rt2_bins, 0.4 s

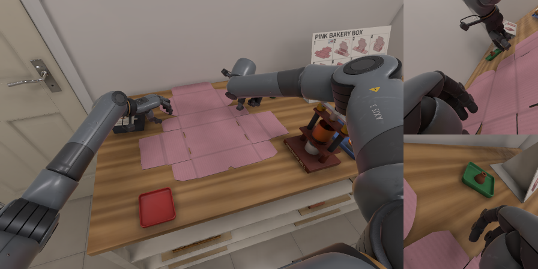R 690 -394 896, -3 11 -99, 33 -94 -11, 26, tips 17 17 108, 27 76 109, 6 44 75, -13 40 67. L 712 -39 920, 20 -40 -90, -38 81 -44, 36, tips 17 -21 123, 26 -73 125, 6 -73 124, -15 -74 121. Base. Head -17 47. Camera 126 -22 1420, 65 -19 -73, -29 -96 0

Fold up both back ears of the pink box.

0 128 126 102 128 128 128 186 128 128 128 128 128 128 128 128 128 128 128 128 128 129 102 123 127 129 160 128 128 128 128 128 128 128 128 128 128 128 128 128 128 128 128 128
